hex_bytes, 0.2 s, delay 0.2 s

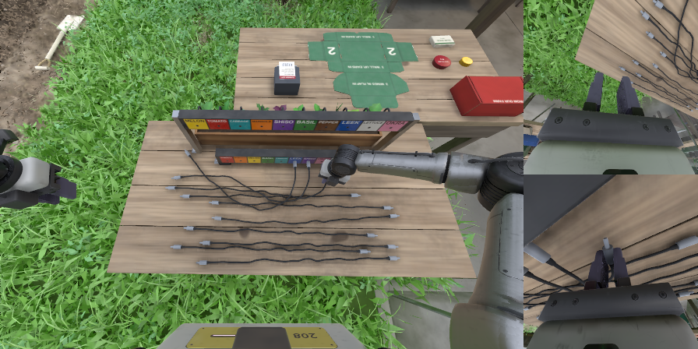R 259 692 249, 0 100 0, 94 0 -34, 12. L -450 406 114, 0 100 0, 94 0 34, 25. Base. Head 0 69. Camera 739, 0 93 36, 100 0 0

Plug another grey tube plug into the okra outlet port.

8407CA7D9802801678FFF800800800800800800BBB800800800800800
